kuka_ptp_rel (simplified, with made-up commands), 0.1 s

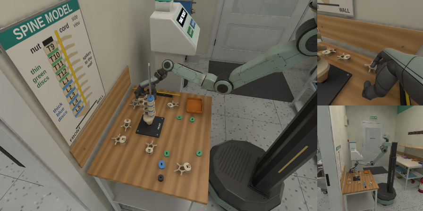R joints -10 34 66 37 -70 -12, 728 274 55, -20 45 -87, 89 46 3, 34, tips 20 20 133, 21 93 135, 8 53 90, -13 48 79. Torso joints 538. Base. Camera 173 884 825, 42 -57 -71, -81 -59 -1

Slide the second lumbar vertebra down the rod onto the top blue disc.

PTP_REL {A1 -0.02, A2 -0.42, A3 1.06, A4 -0.13, A5 -0.43, A6 0.42}
GRIP(34.1)
SET_base({forward 13.8, left 0.0, turn_left 0.00})
